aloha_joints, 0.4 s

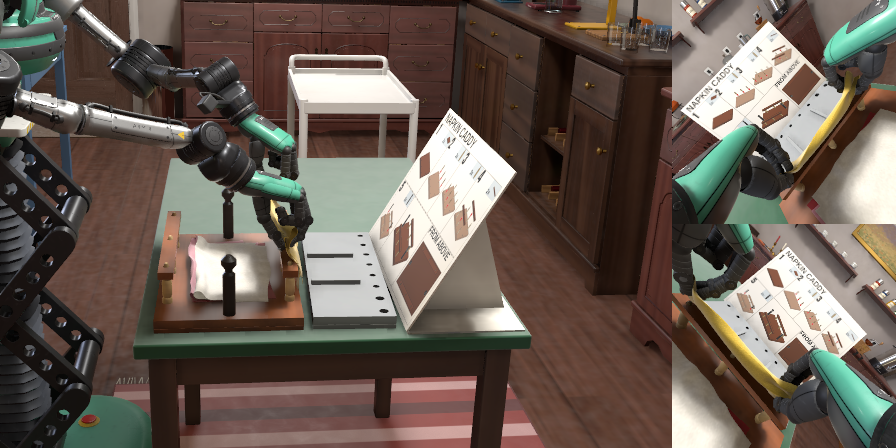R joints 27 73 -50 106 36 -29 35, 481 -323 878, 21 -2 -98, 95 26 19, 0, tips 14 35 125, 20 48 121, 5 49 120, -10 38 59, -21 37 55. L joints 48 3 -65 83 15 -73 47, 469 -137 902, 3 -2 -100, -94 35 -3, 0, tips 12 -35 125, 21 -48 121, 4 -49 120, -10 -38 58, -21 -37 55. Torso joints 324. Base. Camera 365 -1682 1406, 13 93 -34, 99 -13 3
[0.831, 0.046, -1.142, 1.451, 0.266, -1.268, 0.821, 0.00, 0.012, -0.035, 0.125, 0.021, -0.048, 0.121, 0.004, -0.049, 0.120, -0.010, -0.038, 0.058, -0.021, -0.037, 0.055, 0.472, 1.267, -0.876, 1.847, 0.636, -0.512, 0.615, 0.00, 0.014, 0.035, 0.125, 0.020, 0.048, 0.121, 0.005, 0.049, 0.120, -0.010, 0.038, 0.059, -0.021, 0.037, 0.055, 0.324, 0.000, 0.000, 0.000]

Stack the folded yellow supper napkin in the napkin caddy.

[0.796, 0.065, -1.160, 1.508, 0.237, -1.289, 0.848, 0.00, 0.012, -0.038, 0.124, 0.020, -0.045, 0.120, 0.004, -0.048, 0.120, -0.010, -0.038, 0.059, -0.020, -0.037, 0.055, 0.404, 1.303, -0.852, 1.897, 0.520, -0.492, 0.722, 0.00, 0.014, 0.038, 0.124, 0.020, 0.046, 0.120, 0.005, 0.048, 0.120, -0.010, 0.038, 0.059, -0.021, 0.037, 0.055, 0.324, 0.000, 0.000, 0.000]
